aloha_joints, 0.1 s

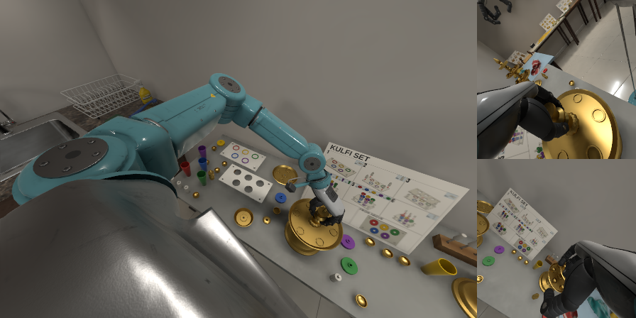R joints 54 84 -35 126 79 -73 29, 406 -349 413, 0 0 -100, 98 20 0, 34, tips 15 13 110, 15 81 111, 6 43 75. L joints 88 29 -115 95 104 -29 -32, 424 41 184, 1 0 -100, -10 100 0, 20, tips 16 -29 124, 24 -62 125, 6 -64 125. Torso joints 459. Base. Head 48 47. Camera 81 60 695, 46 50 -73, 74 -67 0
[1.532, 0.511, -2.004, 1.651, 1.810, -0.507, -0.551, 0.20, 0.016, -0.029, 0.124, 0.024, -0.062, 0.125, 0.006, -0.064, 0.125, 0.943, 1.465, -0.612, 2.191, 1.382, -1.278, 0.511, 0.36, 0.015, 0.013, 0.110, 0.015, 0.081, 0.111, 0.006, 0.043, 0.075, 0.459, 0.000, 0.000, 0.000, 0.831, 0.820]

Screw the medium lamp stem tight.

[1.408, 0.494, -1.814, 1.531, 1.922, -0.749, -0.904, 0.05, 0.016, -0.044, 0.119, 0.023, -0.055, 0.123, 0.006, -0.057, 0.122, 0.940, 1.468, -0.613, 2.191, 1.383, -1.275, 0.510, 0.36, 0.015, 0.012, 0.110, 0.015, 0.081, 0.112, 0.006, 0.044, 0.075, 0.459, 0.000, 0.000, 0.000, 0.830, 0.821]
